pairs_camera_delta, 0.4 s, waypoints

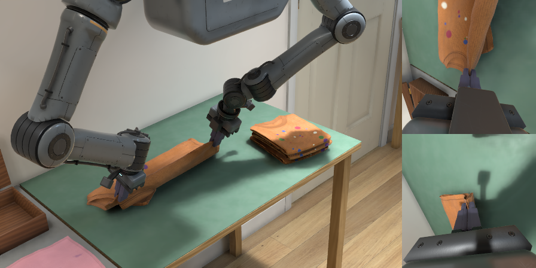R 45 22 1837, -26 67 70, 67 64 -37, 5. L -218 166 1603, -25 67 70, 67 64 -37, 5. Base. Camera 973, -5 -87 -49

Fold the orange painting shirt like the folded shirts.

R: position x=+16 y=+22 z=-2 rotation rx=+3.2 ry=-1.9 rz=+3.0 grip=+2 | L: position x=+16 y=+23 z=-4 rotation rx=+3.2 ry=-1.8 rz=+3.1 grip=+1 | base forward=+0 left=+0 turn_left=+0.0
